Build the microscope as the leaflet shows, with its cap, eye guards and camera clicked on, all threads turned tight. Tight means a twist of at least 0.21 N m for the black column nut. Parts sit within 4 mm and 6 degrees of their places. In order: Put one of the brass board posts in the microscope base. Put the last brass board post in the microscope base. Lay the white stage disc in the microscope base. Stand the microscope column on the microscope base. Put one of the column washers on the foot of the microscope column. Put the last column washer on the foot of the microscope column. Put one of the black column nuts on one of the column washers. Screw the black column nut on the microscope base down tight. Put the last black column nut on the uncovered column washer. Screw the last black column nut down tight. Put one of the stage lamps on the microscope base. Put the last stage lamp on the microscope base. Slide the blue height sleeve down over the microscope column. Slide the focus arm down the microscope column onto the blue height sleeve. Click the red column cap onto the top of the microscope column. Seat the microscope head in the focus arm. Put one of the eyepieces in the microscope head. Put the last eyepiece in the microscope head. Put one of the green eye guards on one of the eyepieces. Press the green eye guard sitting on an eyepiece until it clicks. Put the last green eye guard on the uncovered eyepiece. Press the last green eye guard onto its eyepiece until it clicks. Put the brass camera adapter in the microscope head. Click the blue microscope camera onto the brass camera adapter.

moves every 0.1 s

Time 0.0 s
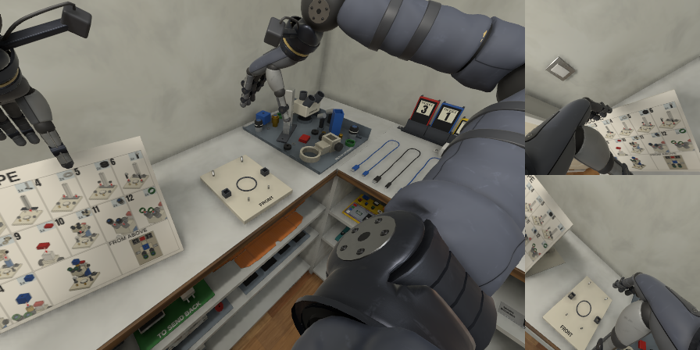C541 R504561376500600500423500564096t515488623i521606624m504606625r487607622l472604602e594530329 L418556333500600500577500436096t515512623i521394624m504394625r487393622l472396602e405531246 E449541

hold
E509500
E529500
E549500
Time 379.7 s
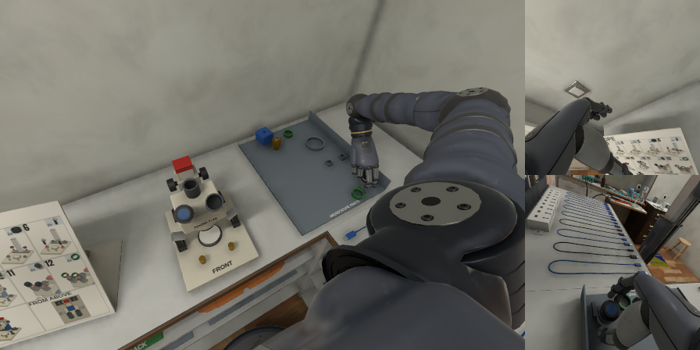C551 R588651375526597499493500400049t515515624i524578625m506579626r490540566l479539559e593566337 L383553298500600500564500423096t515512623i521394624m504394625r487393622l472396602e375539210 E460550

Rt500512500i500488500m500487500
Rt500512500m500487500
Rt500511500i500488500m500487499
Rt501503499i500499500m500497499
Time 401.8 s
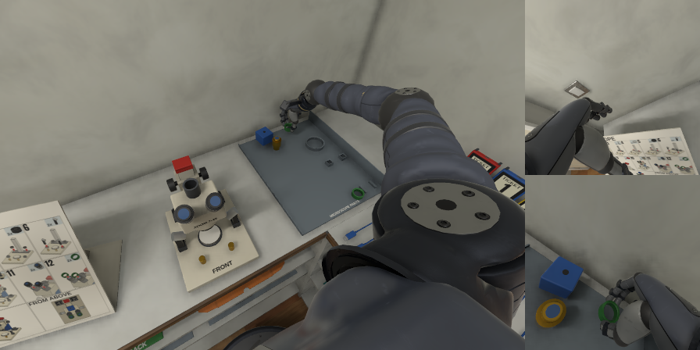C551 R529650436500600500454500589030t515525624i524569625m506569625r490542556l478542551e572572348 L383553298500600500564500423096t515512623i521394624m504394625r487393622l472396602e375539210 E460550

R499498498
R495491489500498500500
R491482479499496500500
R487475471499491499500
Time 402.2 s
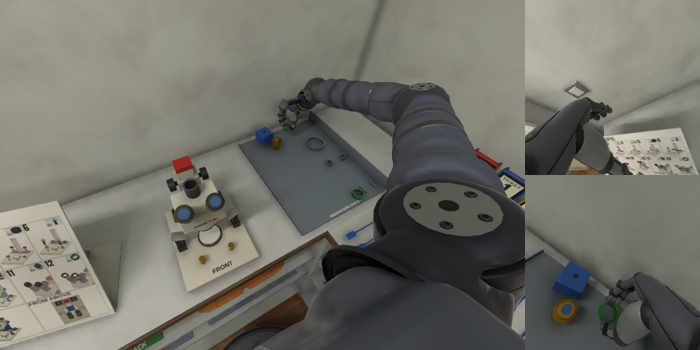C551 R526645430501600500450501587030t515525624i524569625m506569625r490542556l478542551e576569347 L383553298500600500564500423096t515512623i521394624m504394625r487393622l472396602e375539209 E460550

R484471466498485497500
R483471465498482496500
R484473467498481497500e515485493
R485476468498481497500
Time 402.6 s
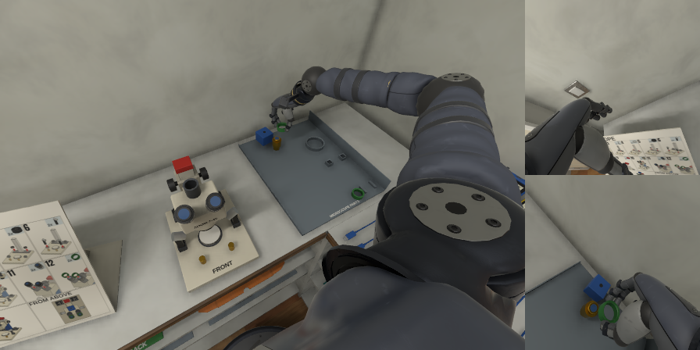C551 R520634416506600499430505571030t515525624i524569625m506569625r490542556l478542551e585563343 L383553298500600500564500423096t515512623i521394624m504394625r487393622l472396602e375540210 E460550

R486478469498481496500
R486480470498481496500
R487480472499481496500
R487481472499481496500
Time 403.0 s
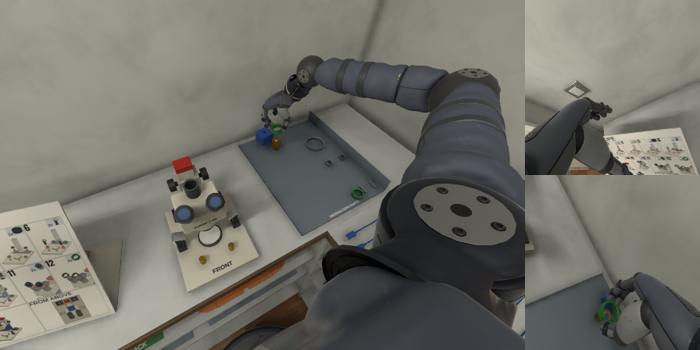C551 R514625404513599500413511549030t515525624i524569625m506569625r490542556l478542551e588560342 L383554298500600500564500423096t515512623i521394624m504394625r487393622l472396602e374539209 E460550

R487482473499481496500
R488483473500481496500
R488484473500481497500
R488484473500481497500
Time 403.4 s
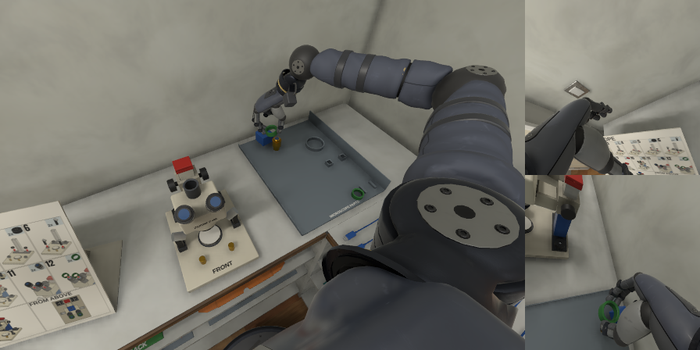C551 R509618392517598505404516523030t515525624i524569625m506569625r490542556l478542551e589559341 L383554298500600500564500423096t515512623i521394624m504394625r487393622l472396602e375539209 E460550

R489485473501481496500
R489485473501481496500t501526492r500501500
R489485474501482497500
R489486474501482497500
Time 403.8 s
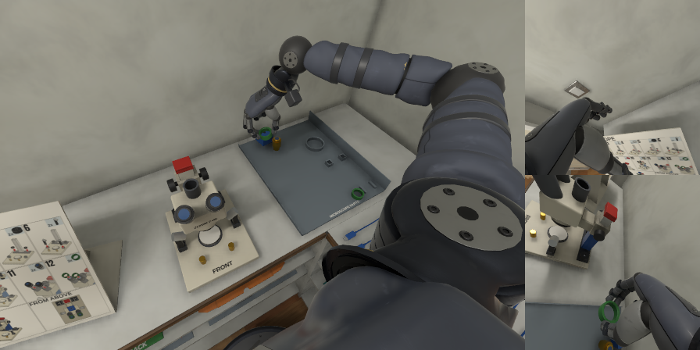C551 R504611381520597512402521496030t514524624i524568625m506569625r490543556l478542551e588558342 L383554298500600500564500423096t515512623i521394624m504394625r487393622l472396602e375539209 E460550

R489487473502481497500
R489486473502481497500
R490486473502482497500e493495505
R490487473502482497500e493493505
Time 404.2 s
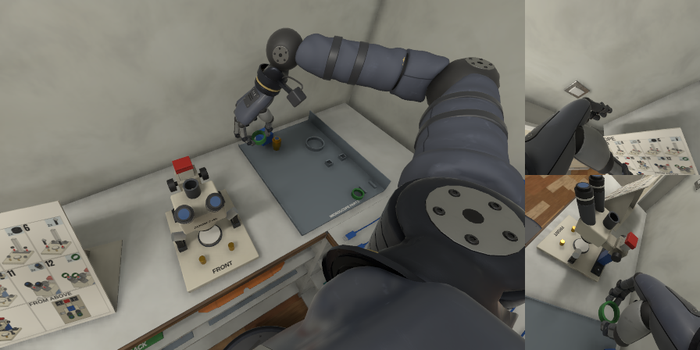C551 R500605370520596521408526470030t514524624i524568625m506569625r490543556l478542551e586556343 L383553298500600500564500423096t515512623i521394624m504394625r487393622l472396602e375539209 E460550

R489487473503481497500
R490486472503481498500
R490486472503481498500
R490486473503482498500
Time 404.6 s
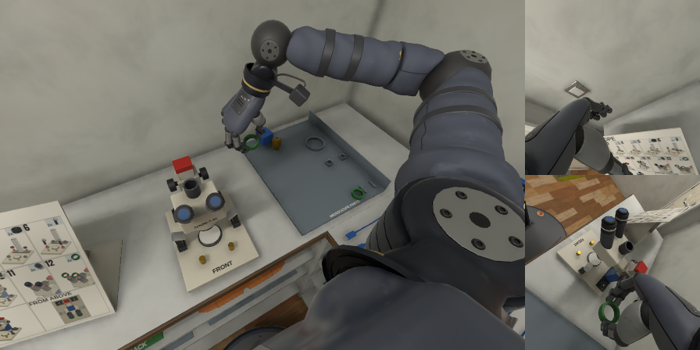C551 R495599359516594532421531447030t514524624i524568625m506569625r490543556l478542551e582555345 L383553298500600500564500423096t515512623i521394624m504394625r487393622l472396602e375539210 E460550

R489486472503482498500
R489486471503481499500
R490485471503481499500
R490485471503482499500
